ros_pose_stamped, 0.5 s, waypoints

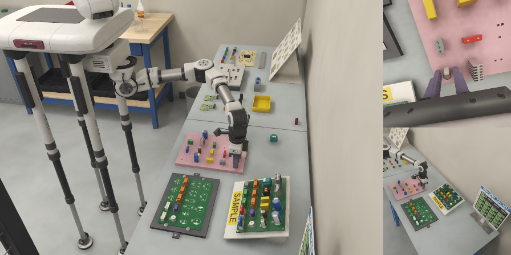R 778 -190 20, 0 0 -100, -1 100 0, 26. Base. Camera 885 -1240 952, -22 78 -58, 97 24 -4
pose: {position: {x: 0.7777, y: -0.1896, z: 0.0196}, orientation: {x: -0.003, y: 1.000, z: -0.001, w: 0.002}}
gripper: {position: 0.0256}
base: {forward: 0.0000, left: 0.0000, turn_left: 0.000}

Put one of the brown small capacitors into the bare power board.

pose: {position: {x: 0.7777, y: -0.1896, z: 0.0256}, orientation: {x: -0.003, y: 1.000, z: -0.001, w: 0.003}}
gripper: {position: 0.0086}
base: {forward: 0.0001, left: -0.0003, turn_left: -0.001}
